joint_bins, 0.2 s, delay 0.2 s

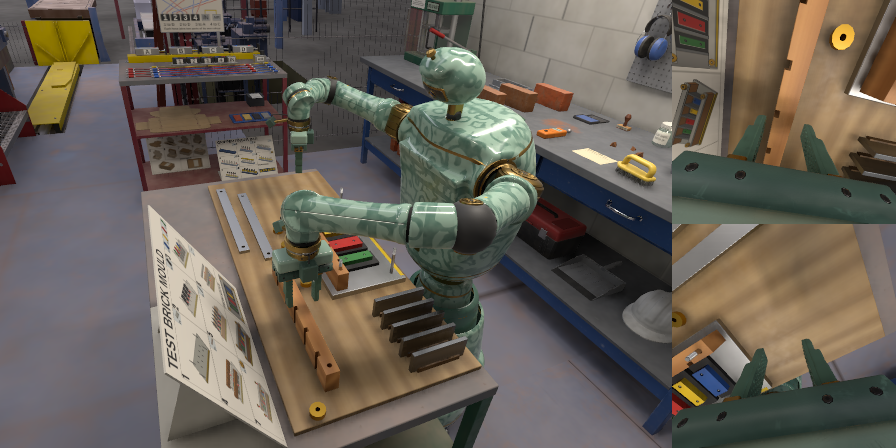R joints 116 67 -90 122 -120 121 31, 424 -300 992, 0 0 -100, -30 -95 0, 46. L joints 118 35 -108 78 -108 102 -81, 597 232 954, 0 0 -100, -100 0 0, 46. Torso joints 241. Base. Camera 818 854 1564, -35 -76 -54, -92 39 5

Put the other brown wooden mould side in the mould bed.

128 128 128 128 128 128 128 107 121 126 128 128 127 122 131 106 128 128 128 128
